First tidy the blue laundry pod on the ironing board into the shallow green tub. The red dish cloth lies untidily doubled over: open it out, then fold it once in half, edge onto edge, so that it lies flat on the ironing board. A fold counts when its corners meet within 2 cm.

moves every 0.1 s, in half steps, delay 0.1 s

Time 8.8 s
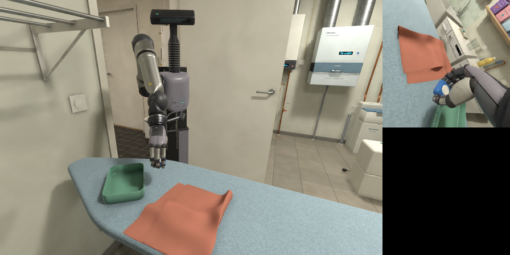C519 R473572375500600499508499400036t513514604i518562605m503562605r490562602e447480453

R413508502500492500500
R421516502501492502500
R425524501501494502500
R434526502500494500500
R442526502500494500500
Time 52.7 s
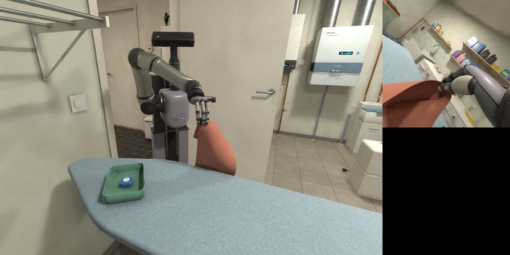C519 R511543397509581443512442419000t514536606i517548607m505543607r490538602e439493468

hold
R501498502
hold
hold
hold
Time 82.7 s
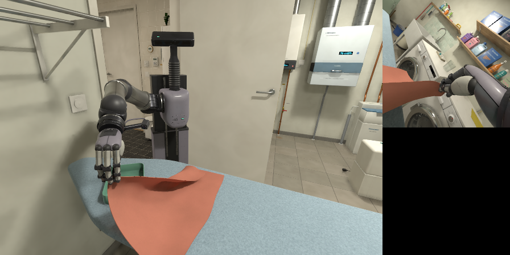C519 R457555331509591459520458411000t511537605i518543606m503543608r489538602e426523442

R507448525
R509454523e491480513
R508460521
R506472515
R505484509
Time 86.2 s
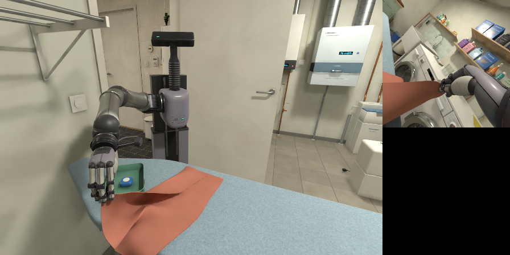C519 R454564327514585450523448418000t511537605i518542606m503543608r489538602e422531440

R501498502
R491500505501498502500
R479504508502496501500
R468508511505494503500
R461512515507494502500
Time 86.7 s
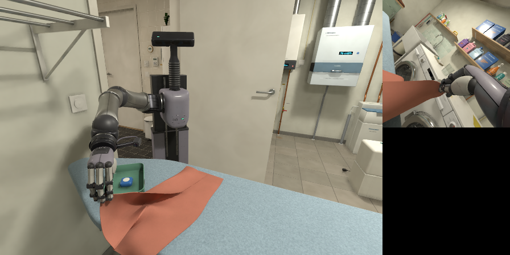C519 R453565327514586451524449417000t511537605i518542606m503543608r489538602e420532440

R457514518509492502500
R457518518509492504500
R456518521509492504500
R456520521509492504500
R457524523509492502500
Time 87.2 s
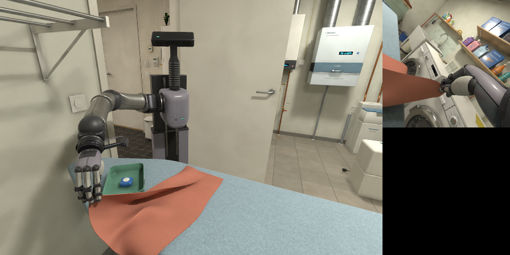C519 R444569330515589457529454416000t511537605i518542606m503543608r489538602e413536442

R457528523507492502500
R460528522507492502500
R464528521505492503500
R471524521505494503500
R474522520505494503500
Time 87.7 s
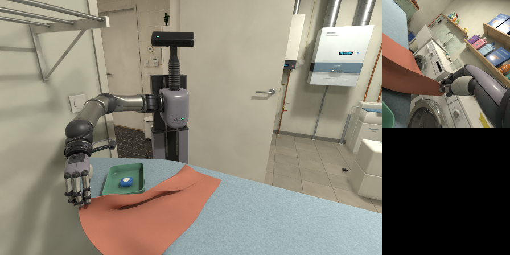C519 R435575334515591463534460415000t510537605i518542606m503543608r489538602e406540444

R484514515
hold
hold
hold
hold
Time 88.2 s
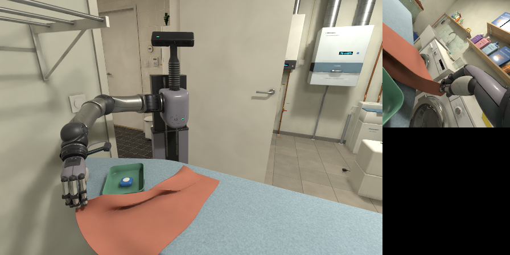C519 R432578337515592465537462415000t510537605i518542606m503543608r489538602e403541445

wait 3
R498500509
R495504518
R490510524
R489514528
R488514531
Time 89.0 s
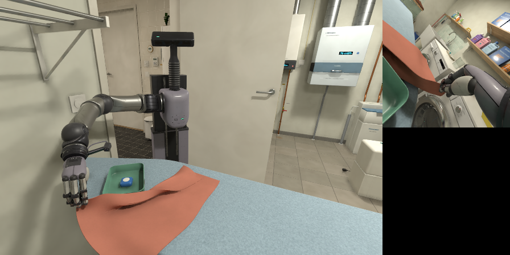C519 R431579339515592465537462415000t510537605i518542606m503543608r489538602e401541447

R489516532
R490516530
R493514525
R496510516
hold
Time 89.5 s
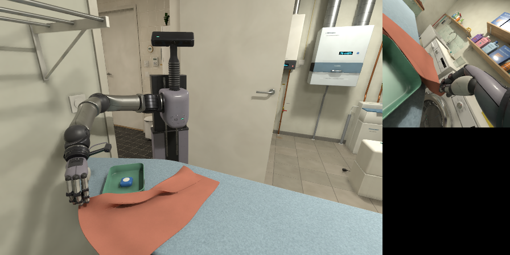C519 R428583344515592465537462415000t510537605i518542606m503543608r489538602e395541451

hold
hold
hold
hold
hold
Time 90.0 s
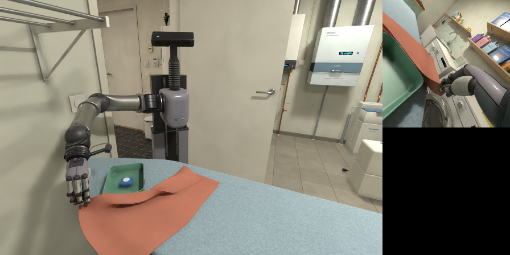C519 R428583345515592465537462415000t510537605i518542606m503543608r489538602e394541452

R499498504t507533482i497480490m502485491
Rt505522490i498489495m501494495r499506501
R498494507t503497499i500508501m500508498r499514501
R498490509t503482500i500518500m501517497r500520501
R498480513t505480500i502519499m501515498r500518500e488500510
R498472515502500501500t502481500m500512499r501511499
R501460516t500491499i500506499r501506499
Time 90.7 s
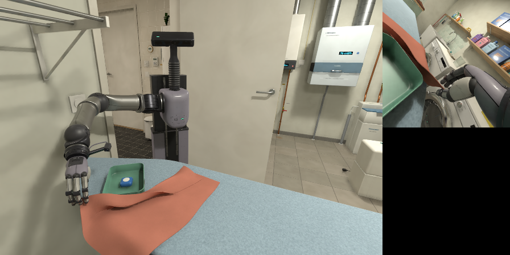C519 R427582346515592465537462415021t513524605i517557606m503559606r489557603e393541453

R505456517505500503500i500501500m500502500
R511454518505500503500
R518456518507500504500
R523460516507500504500
R525466516507500502500
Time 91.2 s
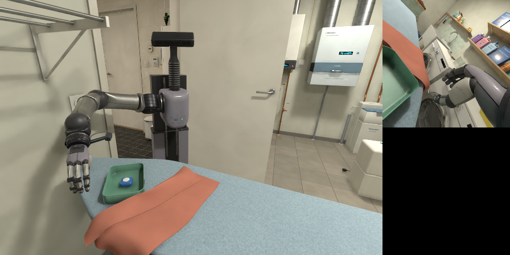C519 R428575349514594468538465414036t513515604i518563605m503564605r490563602e392537455

R520478511
R512486507
hold
hold
hold
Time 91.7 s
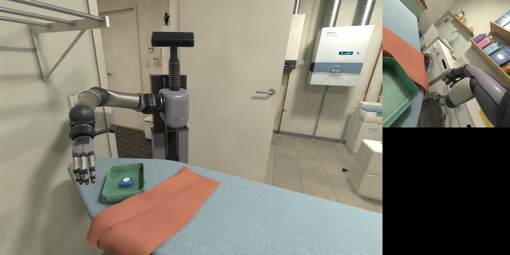C519 R432570351513595471538468413036t513515604i518563605m503564605r490563602e393534455

hold
hold
hold
R524498504503502503500
R547498505507502504500
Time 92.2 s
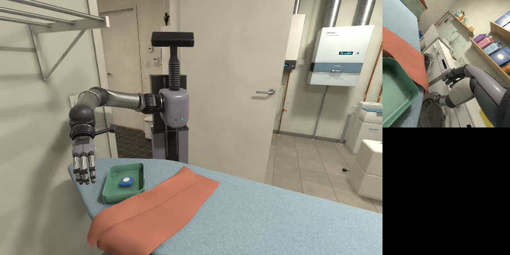C519 R432570351513595471538468413036t513515604i518563605m503564605r490563602e393534455

R571498507509504504500
R583500507512504505500e541472478
R590504510512504505500
R596506510512504505500
R601508511514504506500
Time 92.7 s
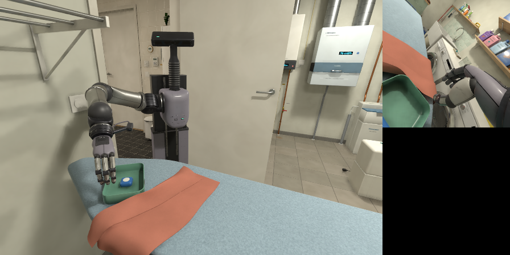C519 R446571352509597478536476410036t513515604i518563605m503564605r490563602e400529452

R605508511514504506500
R607510511514504506500
R609512510514506506500
R611518510514504506500e587496471
R611524510514504504500e589506470
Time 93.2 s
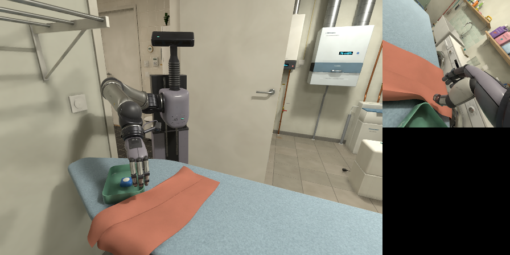C519 R468573354504599488534487407036t513515604i518563605m503564605r490563602e415523445

R606532507514504504500e588516473
R599538505512504505500
R587544504511504503500
R574546504507502504500
R557550502
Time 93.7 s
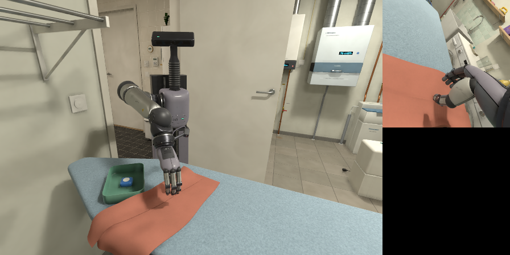C519 R488581355501600498532498405036t513515604i518563605m503564605r490563602e434526440

R544552502502500501500
R527538501
hold
hold
R501498504
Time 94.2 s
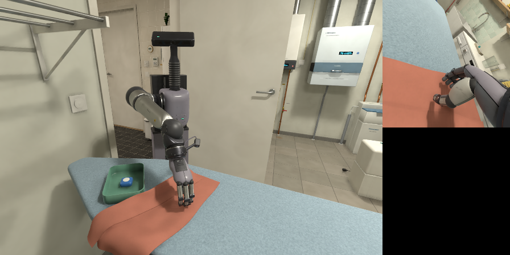C519 R495590355500600500532500405036t513515604i518563605m503564605r490563602e443531438

hold
hold
R501502502
R501508502
R501512504
R501510504
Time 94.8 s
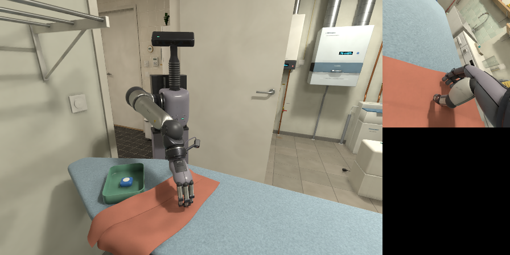C519 R495591355500600500532500405036t513515604i518563605m503564605r490563602e443531437

R501508504
hold
R501502504
hold
hold
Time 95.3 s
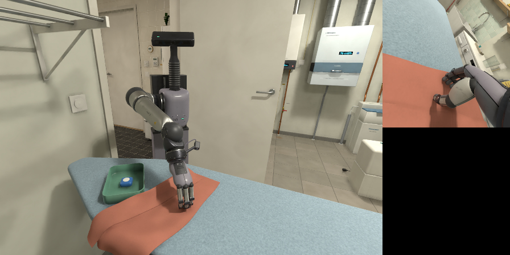C519 R495592356500600500532500405036t513515604i518563605m503564605r490563602e443532437

R501500502m500499500
R502502501
hold
R501504504
hold
hold
R501504504500500500500
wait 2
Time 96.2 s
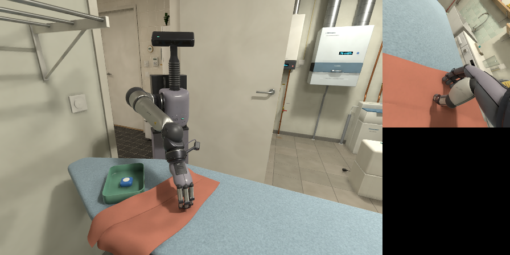C519 R495593356500600499532499405036t513515604i518563605m503564605r490563602e443532437

Rm500499499
R506502505
R515500508
R522500510502498501500
R529500513500496500500m500501501
R532500511500496500500
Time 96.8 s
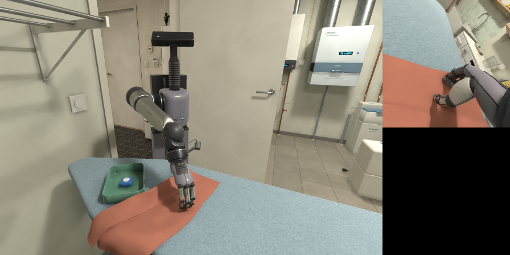C519 R497593356500600499532499405035t513515604i517563605m503563604r490563602e443532437

R532500511500496500500
R532500510
R532500510500496500500
R527498509i501501500
hold
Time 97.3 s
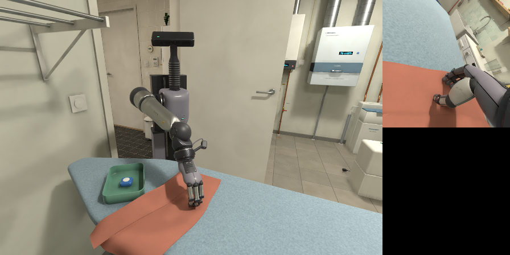C519 R503593358500600499534499406036t513515604i517563605m503563605r490563602e447532438

hold
hold
hold
hold
Rm500499500
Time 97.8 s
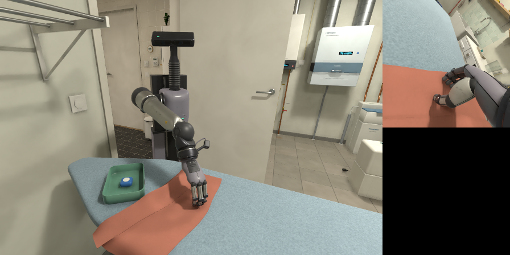C519 R505592358500600499535499406036t513515604i518564605m503564605r490563602e448532438

Ri499500500
R502500501
R509500502500498500500
R515500502
R523500502500496500500
R530500502m500501500
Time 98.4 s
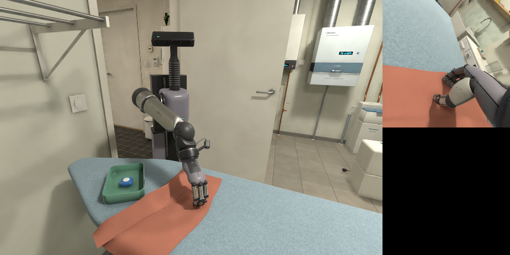C519 R505593358500600499535499406035t513515604i517563605m503563605r490563602e449533438

R534500503500496500500
R537500504501496502500
R537498506500496500500
R540498507500494500500i501501501
R540500507
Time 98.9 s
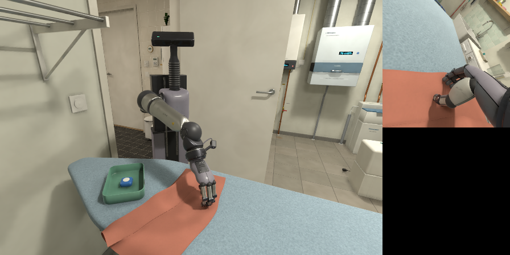C519 R512593358500600499538499407035t513515604i517563605m503563605r490563602e455535438

R539500505500496500500
R540500507500496500500i501501500
R540500507500496500500
R538498508500494500500
R536498508
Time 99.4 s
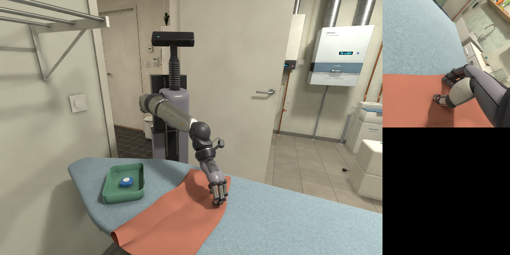C519 R520592359500600499540499409035t513515604i518563606m503563605r490563602e461539439

R532500510500496500500
R531500512
R527500515
R524502518
hold
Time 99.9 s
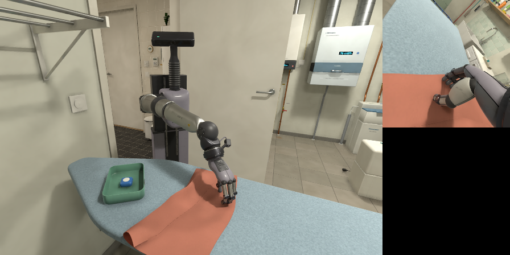C519 R527592361501600499543499410036t513515604i518563606m503563605r490563602e467542441

hold
hold
hold
R506500507i500500499
R511500509501502502500
R515500515
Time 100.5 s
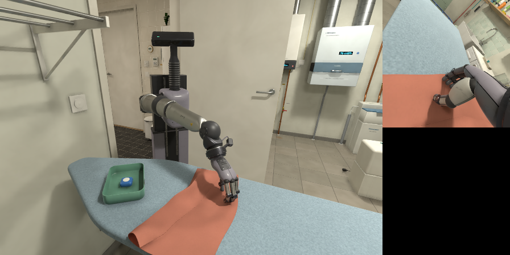C519 R528593363501600499542499409036t513515604i518564605m503563605r490563602e468541441

R516500518500504500500e501496502
R514500521500506500500i500500501m501500501e498492501
R514498521t500503500m501499500r500496500e498492501
R516500518500506500500t501508500i500497500m500498500e503490503
R516500518t500500501i500499500m500499500r500501500
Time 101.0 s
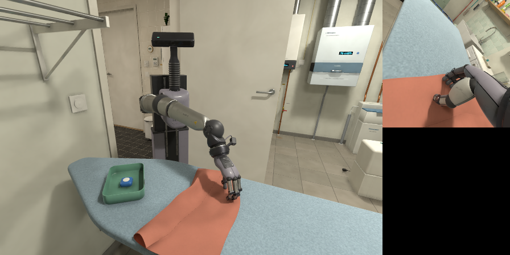C519 R531592365500600499540499408036t513516604i518564605m503564605r490562602e468540442

R513500517500504500500
R511500516502504499500
Rt500496500m500501500
R506500507
Rt500497500
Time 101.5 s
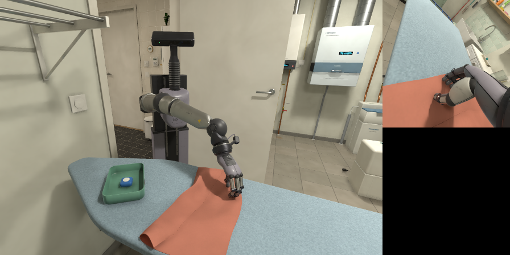C519 R533592368500600499537499407034t512517605i517563605m503563605r490563602e469538442

R503500503500500500500t500499500
hold
Rt500501500i501500500m501499500
hold
R504500505
R504500507500502500500
R506500513
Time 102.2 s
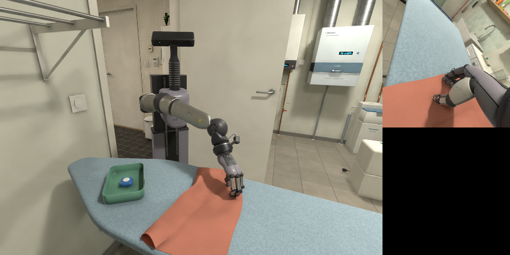C519 R534592369500600499536499407036t512515605i518563605m504563605r490563602e469538443

R507498517500502500500
R507498519500502500500
R506500521t501500500
R506500519500504500500m499499501
R506498519i500499500
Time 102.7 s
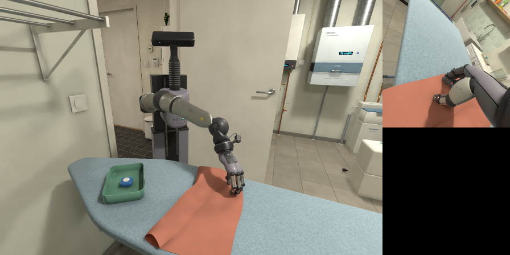C519 R535592372500600499535499406035t512516605i518564605m504563605r490563602e469536443

R504498515m499499500
hold
R502500506m501498499
Rm501498499
hold
hold
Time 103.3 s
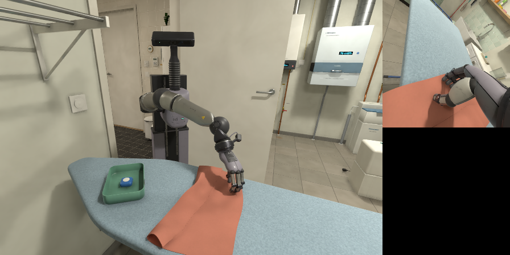C519 R535592373500600499534499406035t513516605i518563605m503563605r490563602e469533444

Rt500499500i499500500
Rm500501501
R501494502t499499500
R500484500m500501500
R501476502500496500500
R500470506500488500500
R499470511500480500500
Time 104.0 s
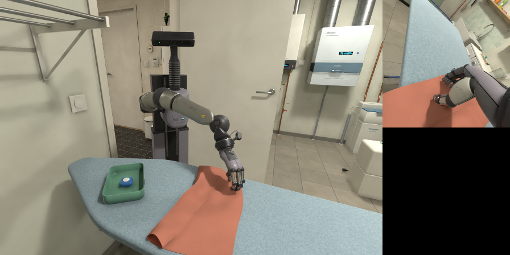C519 R536590373500600499535499406036t512515605i517563605m503563605r490563602e469533444

R498468513500474500500
R496472516501472502500
R497480518501470502500
R499484519503468503500
R497488520504466505500
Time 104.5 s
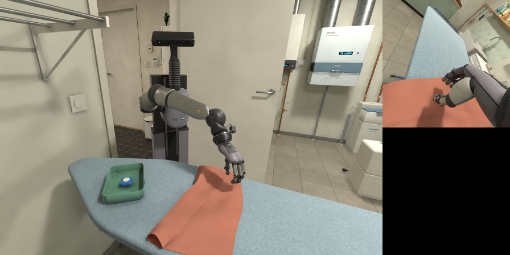C519 R535585376499600500552500414036t512515605i517563605m503564605r490563602e464530443

R498490521504464507500
R498490521504464507500
R500490521504462507500
R500492521504460507500
R500492521504460507500
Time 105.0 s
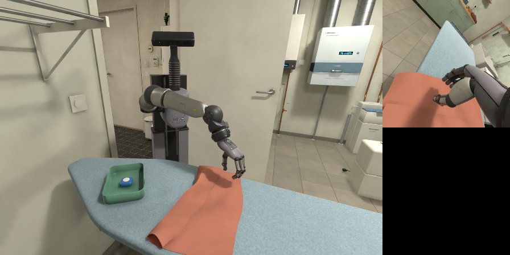C519 R535583380495600502572505431036t512515605i517563605m503564605r490563602e460530441

R502492522504460507500
R502490522504458507500
R503492524506458507500
R502492522504456507500
R502492522505456509500
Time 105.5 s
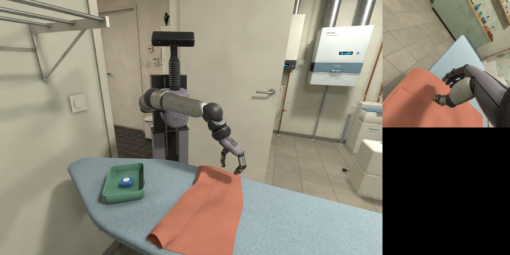C519 R536582385489599502589511455036t512515605i517563605m503564605r490563602e460533440

R505494524505454509500
R502496522507454509500
R502498520505454509500
R501498518503456510500
R501498518498458513500
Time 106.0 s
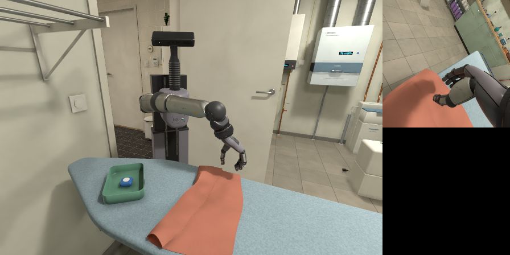C519 R536581389483598501597517484036t512515605i517563605m503564605r490563602e466537441

R503500518493458519500
R503500518488460522500e579526544
R504500520486462523500e563518538
R502498520484462523500e539506526
R500500521484462523500e521498515
